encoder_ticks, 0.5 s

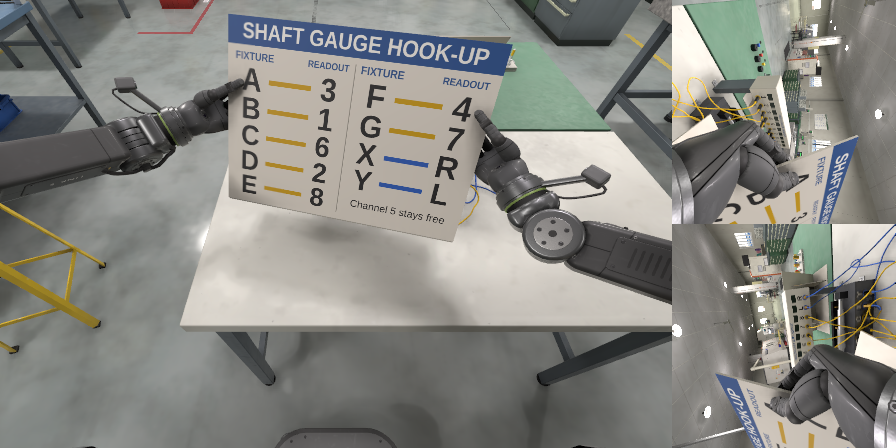R joints 57 73 -82 123 121 40 90, 542 -216 394, 51 59 62, 84 -21 -50, 0, tips 12 28 104, 15 39 104, 3 40 104, -11 40 103, -23 40 92. L joints 90 52 -113 82 -132 -37 -4, 635 158 392, 8 -87 49, -84 21 50, 0, tips 13 -29 104, 18 -39 105, 4 -40 103, -10 -39 102, -23 -40 91. Torso joints 859. Base. Head 0 53. Camera 129 0 671, 60 0 -80, 0 -100 0
2696,2873,1118,3446,3425,2508,3077,0,12,28,104,15,39,104,3,40,104,-11,40,103,-23,40,92,3073,2636,766,2982,543,1627,1998,0,13,-29,104,18,-39,105,4,-40,103,-10,-39,102,-23,-40,91,859,0,0,2048,2047,2647

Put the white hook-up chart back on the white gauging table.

2588,2771,1044,3275,3195,2606,3237,0,14,41,99,17,29,100,3,38,103,-11,38,102,-24,40,92,2895,2546,784,2819,563,1506,1910,0,14,-42,99,16,-30,101,4,-39,103,-10,-36,101,-23,-40,92,859,0,0,2048,2047,2646
